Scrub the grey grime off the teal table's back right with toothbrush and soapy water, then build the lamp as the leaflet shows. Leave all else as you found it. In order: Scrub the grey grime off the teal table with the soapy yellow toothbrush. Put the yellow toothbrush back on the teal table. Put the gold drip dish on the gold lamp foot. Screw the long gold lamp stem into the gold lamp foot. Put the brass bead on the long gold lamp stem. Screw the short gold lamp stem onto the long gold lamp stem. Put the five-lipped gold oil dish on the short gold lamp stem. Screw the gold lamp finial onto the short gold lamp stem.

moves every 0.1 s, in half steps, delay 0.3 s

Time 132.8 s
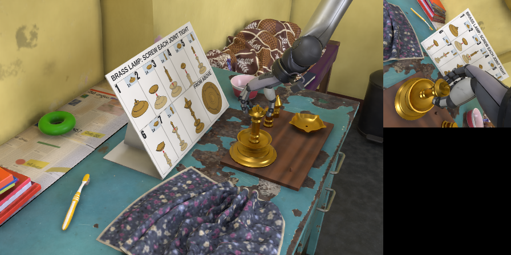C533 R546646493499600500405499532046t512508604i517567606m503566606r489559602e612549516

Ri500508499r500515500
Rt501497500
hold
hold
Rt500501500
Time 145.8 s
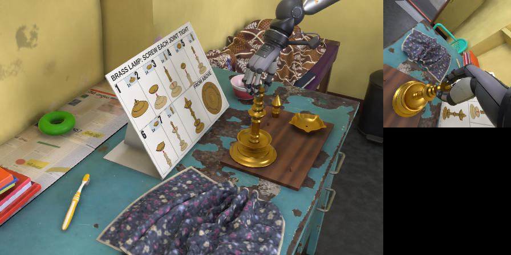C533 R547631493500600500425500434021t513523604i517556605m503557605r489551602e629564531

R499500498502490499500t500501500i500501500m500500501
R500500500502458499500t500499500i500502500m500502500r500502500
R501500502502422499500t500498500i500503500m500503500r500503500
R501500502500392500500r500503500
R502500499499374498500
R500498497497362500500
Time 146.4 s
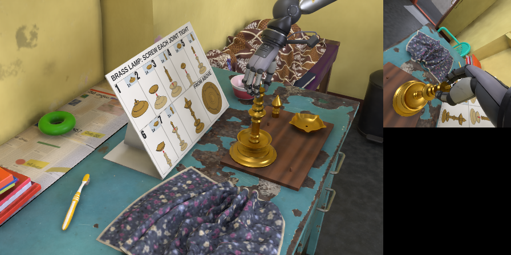C533 R547631493501600501435501424024t514521604i517558605m503558605r489552602e628564531

R500498497497358500500
R500498497497356500500
R500498497498356501500
R499498498500356500500m500499500
R500498500502356499500t499499500r500507500
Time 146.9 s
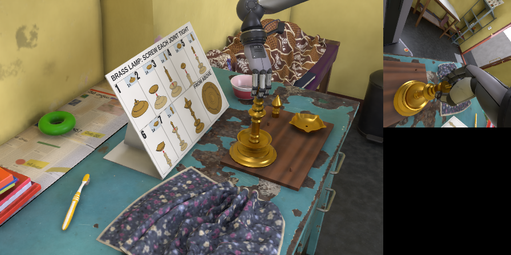C533 R547631494500600501526501404027t514520604i517559605m503560605r489554602e610565520

R500496500502358499500
R500496500502358499500
R500496500503356500500r500502500
R498496501503356500500m500501500
R500496500503356500500i500501500
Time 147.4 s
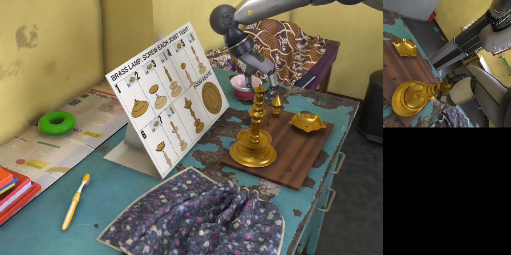C533 R546632494500600499598500478027t513519604i517559605m503559605r489560602e593568502

R499496498502358499500
R500496497502358499500
R499496496500358500500
R502498496500358500500
R502498496500358500500
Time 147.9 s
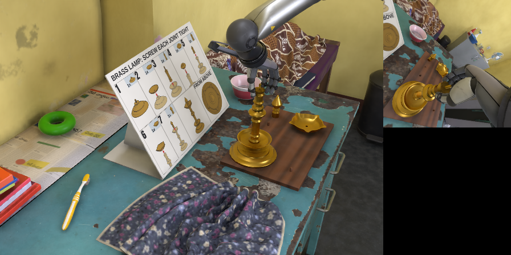C533 R546631494500600500564500577028t513519604i517560605m503560605r489561602e594560500

R504498495500358500500
R504498495500358500500t500500501
R504498495500358500500
R504498495500358500500
R504498495501384502500
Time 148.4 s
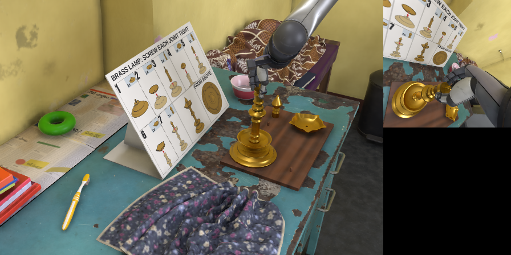C533 R545631494500600500462500592029t513519604i517560605m503560605r489561602e606553512

R502498496501430502500
R500498497501470502500
hold
hold
hold
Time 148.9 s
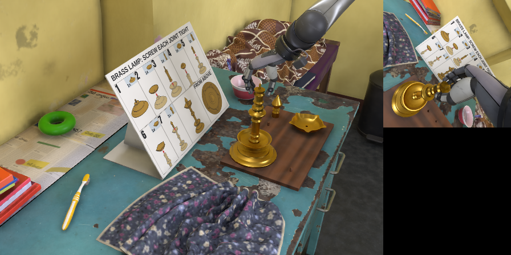C533 R546631493500600500406500533029t513519605i517560605m503560605r489561602e624558527

Rt500506499i500496500m500495500r500495500
hold
Rt500506500i500496500m500495500r500495500
Rt499500500i500495500m500499500r500494500
Rt500507498i500497499m500498499
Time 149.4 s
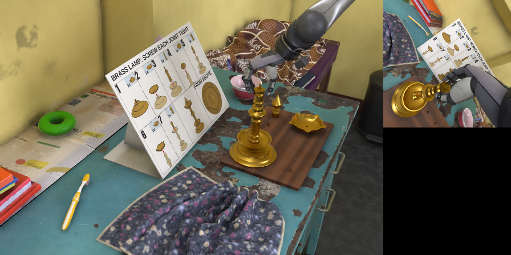C533 R546631493500600500405500532026t513520605i517558605m503558605r489559602e625559528

Rt501515495i500493498m500496498
Rt502522493i500491497m501494498
hold
Rt501520494i500490497m501493498
R499498498500504500500i499490497
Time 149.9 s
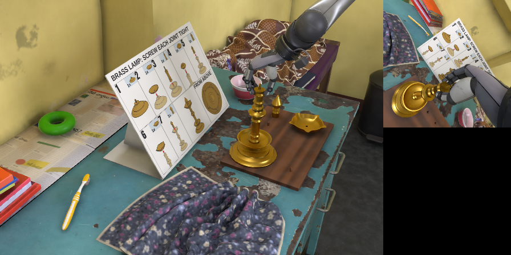C533 R546631493500600500405500532022t513522604i518556605m503556605r489552602e625559528

R499498498500530500500
R500500500500576500500
R498500501500614500500
R497500500500634500500
R500500500501640502500e408486414
R500500500503642500500
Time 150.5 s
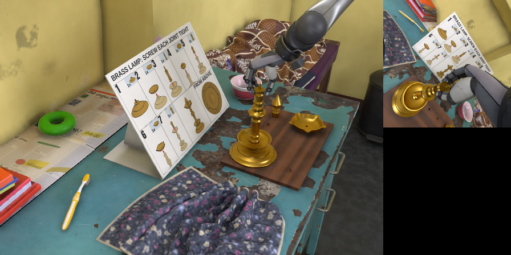C533 R546631493500600500412500548021t513522604i518556605m504556605r489552602e621557525

R501500502502644499500
R503500500500644500500
R503500500500644500500
R504500499500642500500
R503500498500642500500
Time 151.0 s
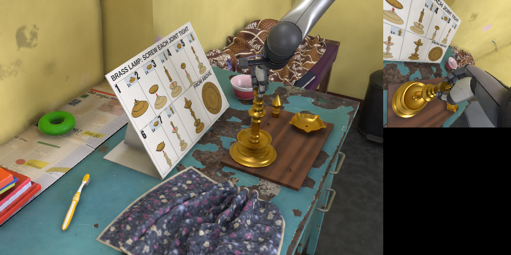C533 R546631493500600500498500600021t513522604i517555605m504556605r489552602e602553507

R503500498500642500500
R505500496500642500500
R505500496500642500500
R503500498498642501500
R502500496500642503500
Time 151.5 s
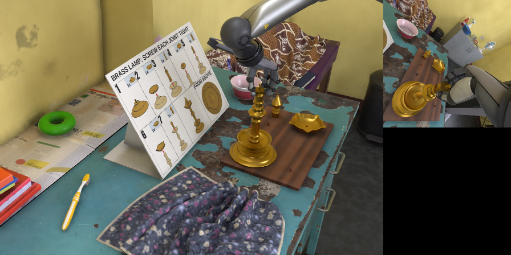C533 R546631494500600500588500548021t513523604i518556605m504557605r489552602e592562498

R502500496501644502500
R502500496500644500500
R502500496498644501500e582498599
R502500496498644501500
R499500496500644503500
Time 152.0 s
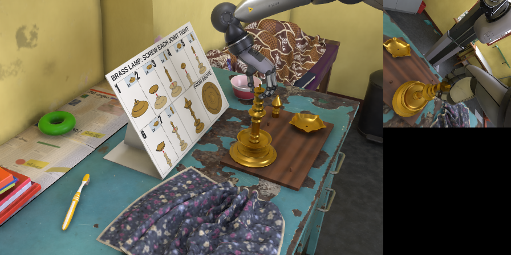C533 R546631494500600501584501445021t513523604i518556605m504556605r489552602e595568505

R499500496500644503500
R499500496498638501500
R498500497497630502500
R498500497497614502500
R498498497497576502500
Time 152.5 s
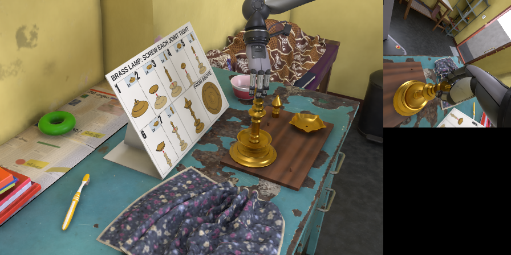C533 R547632493500600502490502401021t513523604i518556605m504556605r489552602e616566525

R498498497497538502500
hold
hold
hold
R498500497502500499500
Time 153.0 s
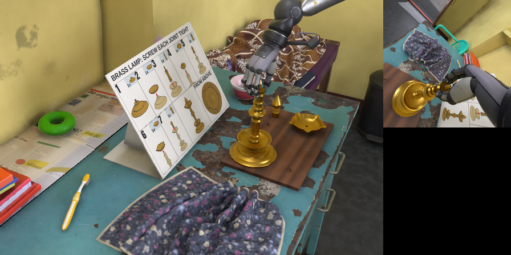C533 R547631493500600500426500433021t513523604i518556605m504556605r489552602e630567532

Rt502519493
hold
hold
R499498498500498500500t501510498i500495499m500497499
R499498498500490500500t500500501i500501500m500501500
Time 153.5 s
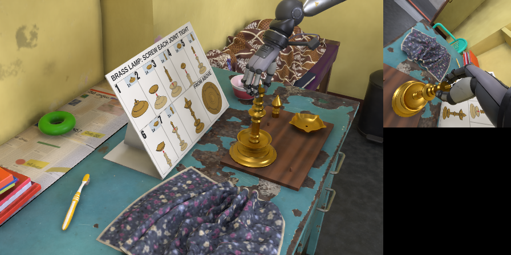C533 R546632493500600500425500434021t513522604i518556605m504556605r489552602e630567532

R500500500502456499500t500499500i500502500m500502500r500502500e478514494
R500500500502418499500t499498500i500503500m500503500r500503500
R500500500500388500500t499498499i500503500m500503500r500504500
R500498497497370500500
R501498494497360500500
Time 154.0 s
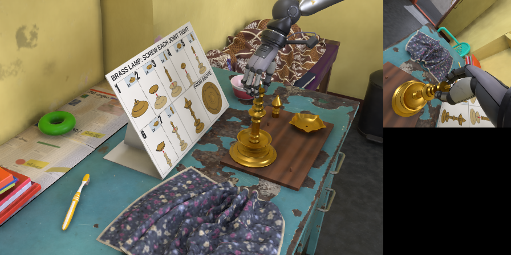C533 R546632493500600501435501424025t514520605i518558605m504558605r489552602e629568532

R501498494497356500500
R499498496498356501500t500499500r500502500
R500498497500358500500i500499500r500505500
R502498499500358500500
R502496499502356499500t499500500i500500501
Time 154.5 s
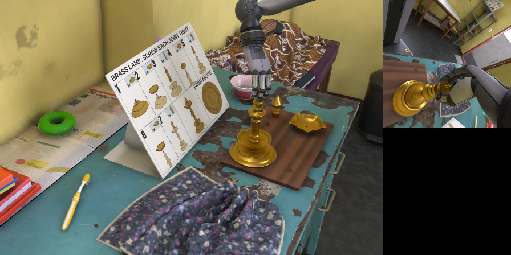C533 R546632494500600500529500404029t513519604i518560605m504560605r489556602e609567521

R500496500502356499500i500501500
R500496500503356500500
R501496502503356500500
R501496502503356500500
R500496500503358500500
